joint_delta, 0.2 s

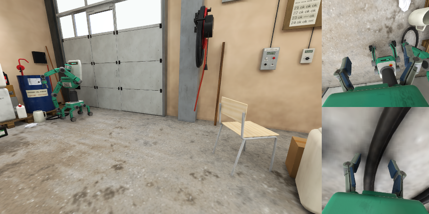R joints 38 9 7 47 -13 9 2, 201 -350 19, 0 0 -100, 0 -100 0, 70. L joints 139 -9 29 76 -14 -64 34, 544 45 786, 0 0 -100, 0 -100 0, 116. Torso joints 26. Base. Camera 2039 3124 1068, -89 -39 -25, -40 92 0

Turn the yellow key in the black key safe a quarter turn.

R551504484595509545498500 B500500500
